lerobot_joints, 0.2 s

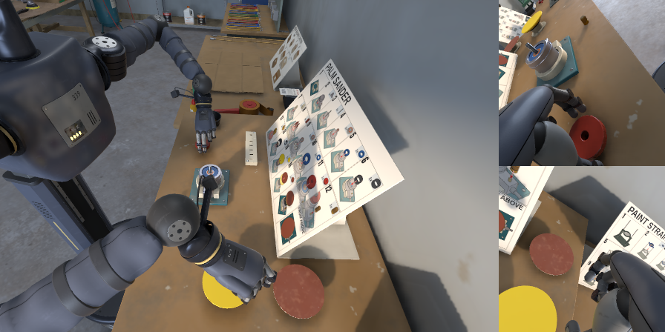R joints 71 50 -62 103 54 -80 48, 602 -239 153, 0 0 -100, 100 0 0, 38, tips 15 11 114, 15 84 115, 6 43 74, -10 40 66, -21 39 59. L joints 75 94 -102 129 102 -40 -50, 324 288 18, 0 0 -100, -34 94 0, 69, tips 15 -5 125, 23 -89 126, 6 -89 125, -10 -41 66, -22 -39 59. Torso joints 684. Base. Camera 624 -430 656, -10 70 -70, 98 20 6
{"right_j1.pos": 71.1, "right_j2.pos": 50.3, "right_j3.pos": -62.4, "right_j4.pos": 103.3, "right_j5.pos": 53.7, "right_j6.pos": -79.9, "right_j7.pos": 47.7, "right_grip.pos": 39, "right_thumb_x.pos": 15.3, "right_thumb_y.pos": 10.7, "right_thumb_z.pos": 113.6, "right_index_x.pos": 14.7, "right_index_y.pos": 83.7, "right_index_z.pos": 114.7, "right_middle_x.pos": 6.4, "right_middle_y.pos": 43.2, "right_middle_z.pos": 73.9, "right_ring_x.pos": -9.8, "right_ring_y.pos": 40.4, "right_ring_z.pos": 65.9, "right_little_x.pos": -20.9, "right_little_y.pos": 38.6, "right_little_z.pos": 59.4, "left_j1.pos": 74.8, "left_j2.pos": 93.8, "left_j3.pos": -102.0, "left_j4.pos": 129.2, "left_j5.pos": 102.4, "left_j6.pos": -39.6, "left_j7.pos": -49.7, "left_grip.pos": 72, "left_thumb_x.pos": 14.8, "left_thumb_y.pos": -4.9, "left_thumb_z.pos": 124.7, "left_index_x.pos": 23.5, "left_index_y.pos": -88.6, "left_index_z.pos": 125.5, "left_middle_x.pos": 6.1, "left_middle_y.pos": -89.0, "left_middle_z.pos": 125.1, "left_ring_x.pos": -9.9, "left_ring_y.pos": -40.5, "left_ring_z.pos": 66.0, "left_little_x.pos": -21.7, "left_little_y.pos": -39.4, "left_little_z.pos": 59.3, "t1.pos": 683.9, "forward.pos": 0.0, "left.pos": 0.0, "turn_left.pos": 0.0}

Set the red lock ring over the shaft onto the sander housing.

{"right_j1.pos": 71.1, "right_j2.pos": 50.3, "right_j3.pos": -62.4, "right_j4.pos": 103.3, "right_j5.pos": 53.7, "right_j6.pos": -79.9, "right_j7.pos": 47.7, "right_grip.pos": 40, "right_thumb_x.pos": 15.3, "right_thumb_y.pos": 10.7, "right_thumb_z.pos": 113.6, "right_index_x.pos": 14.7, "right_index_y.pos": 83.5, "right_index_z.pos": 114.7, "right_middle_x.pos": 6.5, "right_middle_y.pos": 43.7, "right_middle_z.pos": 73.4, "right_ring_x.pos": -9.9, "right_ring_y.pos": 40.2, "right_ring_z.pos": 66.1, "right_little_x.pos": -20.6, "right_little_y.pos": 38.7, "right_little_z.pos": 59.4, "left_j1.pos": 74.8, "left_j2.pos": 93.8, "left_j3.pos": -101.9, "left_j4.pos": 129.2, "left_j5.pos": 102.4, "left_j6.pos": -39.6, "left_j7.pos": -49.7, "left_grip.pos": 64, "left_thumb_x.pos": 14.8, "left_thumb_y.pos": -8.8, "left_thumb_z.pos": 124.7, "left_index_x.pos": 23.5, "left_index_y.pos": -84.6, "left_index_z.pos": 125.5, "left_middle_x.pos": 6.1, "left_middle_y.pos": -84.0, "left_middle_z.pos": 125.1, "left_ring_x.pos": -10.2, "left_ring_y.pos": -40.3, "left_ring_z.pos": 66.4, "left_little_x.pos": -21.4, "left_little_y.pos": -39.3, "left_little_z.pos": 59.2, "t1.pos": 683.9, "forward.pos": 0.1, "left.pos": 0.0, "turn_left.pos": 0.0}
